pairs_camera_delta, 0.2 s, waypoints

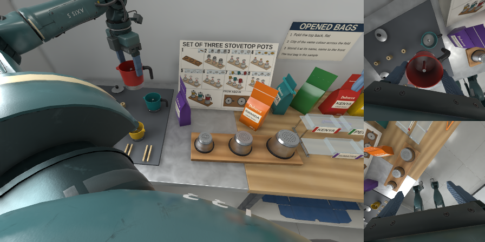R 356 -35 253, 0 68 73, 71 52 -48, 110. L -182 -191 575, 1 67 75, 75 49 -44, 83. Base. Head 45 47. Camera 537, 0 -68 -73

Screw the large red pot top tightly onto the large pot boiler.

R: position x=+0 y=+0 z=+0 rotation rx=+0.1 ry=+0.0 rz=+0.0 | L: position x=+61 y=+54 z=-62 rotation rx=-0.6 ry=-2.4 rz=-2.8 grip=-10 | base forward=+0 left=+0 turn_left=+0.0 | head pan=-0.8 tilt=-0.3
